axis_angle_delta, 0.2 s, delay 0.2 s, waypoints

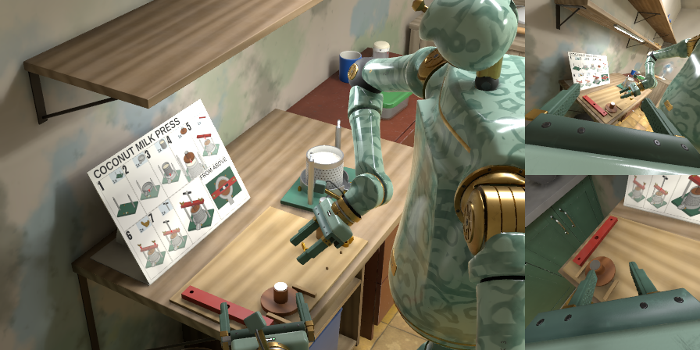R 321 -211 116, 74 19 -65, 24 -97 -1, 58. L 380 225 342, 16 -98 -7, -99 -16 5, 110. Base. Camera 322 1128 1175, 5 -84 -54, -100 -5 -2

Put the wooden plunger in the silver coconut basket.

right position: 1.3 4.8 -3.1; rotation: -0.04 -0.06 1.00 8.0; gripper: 5.5
left position: 0.0 0.0 0.0
base: 0.0 0.0 0.0
